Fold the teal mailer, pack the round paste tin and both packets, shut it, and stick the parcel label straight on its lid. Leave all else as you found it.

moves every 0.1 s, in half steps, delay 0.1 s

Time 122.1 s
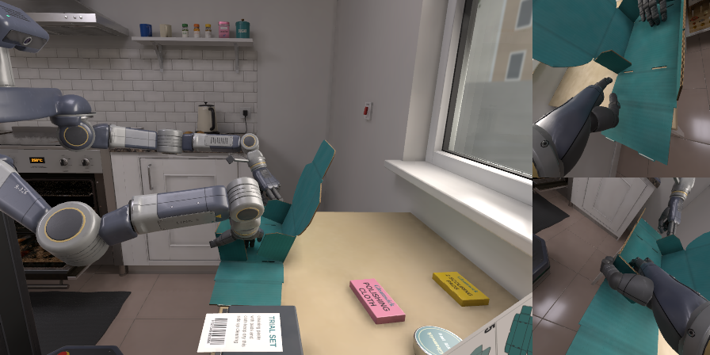C515 R485603422495600499501501600043t577573577i521630607m503631608r487631605l468624585e418561375 L502600512500600501438499579050t527416587i527357597m504347602r490463559l479462554e412547542

L534520438489488489500
L512516428491488490500e500518496
L497496452e491506512
L487478482e492498516
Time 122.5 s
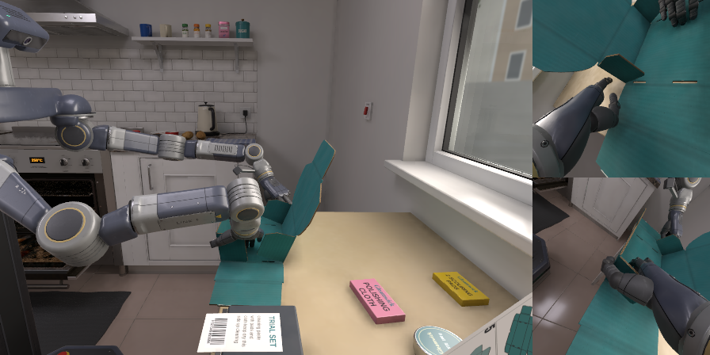C515 R485603422495600499501501600041t575574577i521630607m502631608r487631605l468624585e418561375 L510605498507600493431510572050t527416587i527357597m504347602r490463559l479462554e414551536

L484472498e490494520
L481476499i501499499e490492520
L481482499i502499498
L484486498i502498498
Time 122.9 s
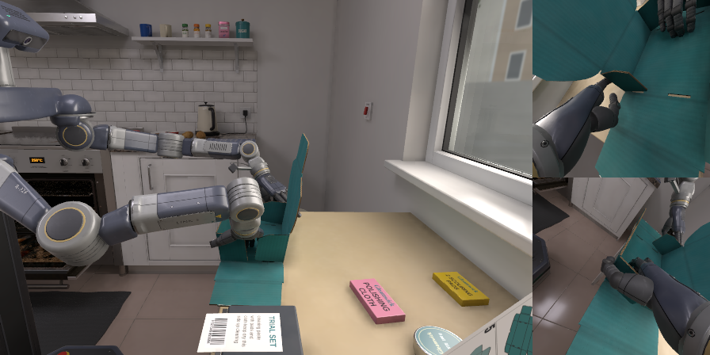C515 R485603422495600499501501600041t575574577i521630607m502631608r487631605l468624585e418561375 L507600498507599493431510572050t527417587i526357597m504347602r490463559l479462554e412549540

L490492498i503498498
R496508499
Li502497496
Li501496494
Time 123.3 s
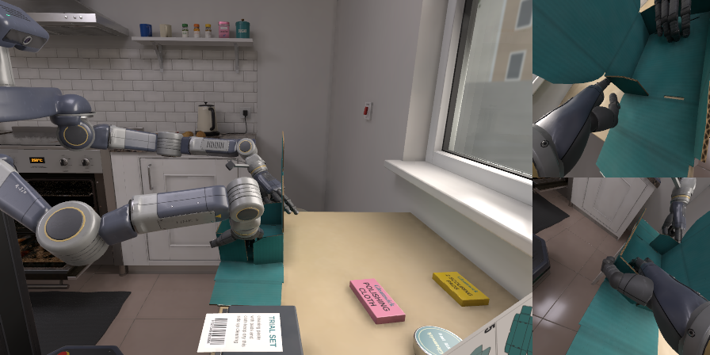C515 R485603422495600499501501600041t575574577i521630607m502631608r487631605l468624585e418561375 L505598498507599493431510572051t527417587i528354595m504347602r490463559l479462554e411549542

Rt499503502 Li500496494
Rt495506502 Li499496493
Rt492507502 Li499496493
Rt489507500 Li499496493
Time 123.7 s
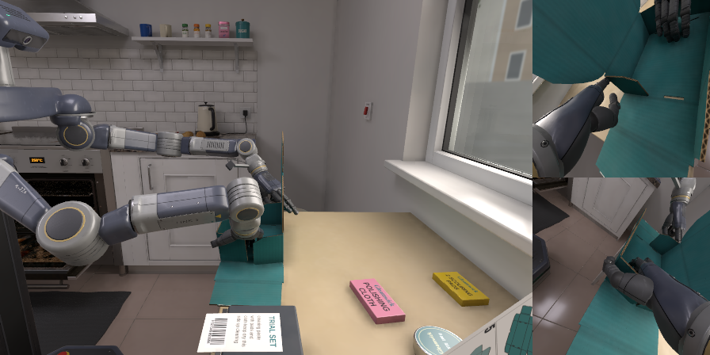C515 R485603422495600499501501600038t574577579i521630607m502631608r487631605l468624585e418561375 L505598498507599493431510572053t527417587i527352591m504347602r490463559l479462554e411549542

Rt492503500 Li500496493
Rt498498500 Li501496494
Li503498496
Li504501501
